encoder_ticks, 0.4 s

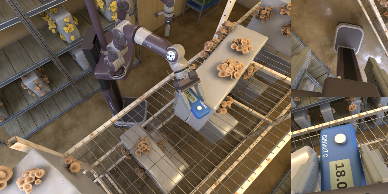R joints 32 23 -7 74 -24 43 -148, 514 -548 1594, 46 -62 -63, -80 -60 1, 68. L joints 0 11 1 115 0 54 0, 395 188 1364, 0 0 -100, 0 -100 0, 94. Torso joints 992. Camera 354 -888 2235, -7 48 -87, 100 9 -3
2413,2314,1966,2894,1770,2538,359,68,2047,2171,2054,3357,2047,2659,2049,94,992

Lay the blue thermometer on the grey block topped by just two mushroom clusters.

2350,2333,1960,2860,1875,2508,216,58,2048,2170,2054,3358,2048,2659,2048,94,992
